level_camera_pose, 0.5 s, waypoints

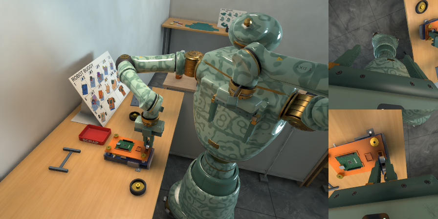R -14 611 613, 0 100 -1, 97 0 -23, 13. L 225 377 466, 0 100 0, -70 0 71, 110. Base. Camera 728, 5 57 82, 100 -9 0
R497653403500600499597500477013 L556594366500600500430500571110 B500500500

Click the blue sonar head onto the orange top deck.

R496653403500600500597500477000
